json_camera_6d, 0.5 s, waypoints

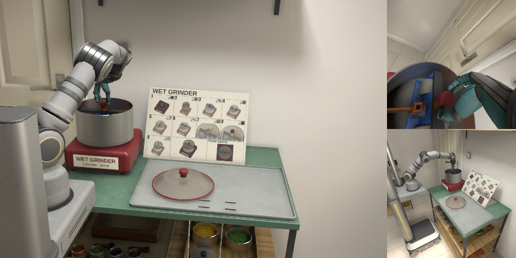R -347 -107 1480, -3 94 35, -73 -26 63, 44, tips 12 11 105, 20 67 105, 5 67 106. Base. Camera 1506, 4 -93 -37
{"arm": {"position": [-0.347, -0.107, 1.480], "rotation": [-0.679, 0.239, -0.695, -0.734, -0.259, 0.628], "gripper": 0.044, "thumb": [0.012, 0.011, 0.105], "index": [0.020, 0.067, 0.105], "middle": [0.005, 0.067, 0.106]}, "base": [0.000, 0.000, 0.000]}

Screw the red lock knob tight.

{"arm": {"position": [-0.345, -0.107, 1.479], "rotation": [-0.165, 0.347, -0.923, -0.985, -0.102, 0.138], "gripper": 0.043, "thumb": [0.012, 0.011, 0.105], "index": [0.020, 0.067, 0.105], "middle": [0.005, 0.068, 0.106]}, "base": [0.000, 0.001, 0.000]}
